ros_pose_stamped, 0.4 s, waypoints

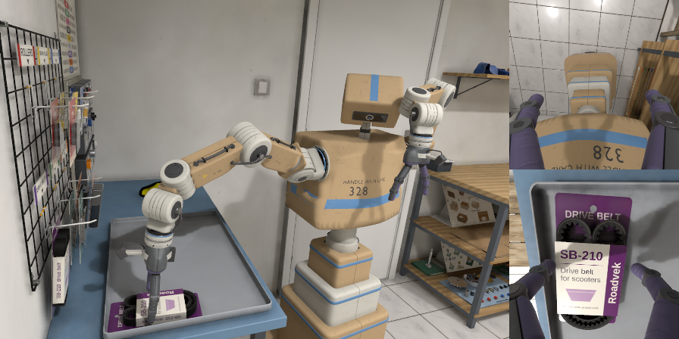R 208 -788 34, -2 -12 -99, -98 18 0, 97, tips 0 -57 146, 0 56 146. L 281 -42 238, 0 0 -100, 0 -100 0, 126, tips 0 75 146, 0 -74 147. Base. Camera 917 -932 566, -84 47 -28, 47 88 7
right_pose: {position: {x: 0.2084, y: -0.7880, z: 0.0341}, orientation: {x: 0.639, y: -0.767, z: 0.040, w: 0.047}}
right_gripper: {position: 0.0968}
right_thumb: {thumb_x: 0.0000, thumb_y: -0.0574, thumb_z: 0.1456}
right_index: {index_x: 0.0000, index_y: 0.0560, index_z: 0.1464}
left_pose: {position: {x: 0.2812, y: -0.0421, z: 0.2376}, orientation: {x: -1.000, y: 0.000, z: 0.001, w: 0.001}}
left_gripper: {position: 0.1261}
left_thumb: {thumb_x: 0.0000, thumb_y: 0.0746, thumb_z: 0.1460}
left_index: {index_x: 0.0000, index_y: -0.0741, index_z: 0.1465}
base: {forward: 0.0000, left: 0.0000, turn_left: 0.000}

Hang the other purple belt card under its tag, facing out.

right_pose: {position: {x: 0.2033, y: -0.7869, z: 0.0304}, orientation: {x: 0.639, y: -0.767, z: 0.040, w: 0.047}}
right_gripper: {position: 0.0960}
right_thumb: {thumb_x: 0.0000, thumb_y: -0.0570, thumb_z: 0.1460}
right_index: {index_x: 0.0000, index_y: 0.0559, index_z: 0.1465}
left_pose: {position: {x: 0.2810, y: -0.0421, z: 0.2376}, orientation: {x: -1.000, y: 0.000, z: 0.000, w: 0.001}}
base: {forward: 0.0001, left: 0.0000, turn_left: 0.000}
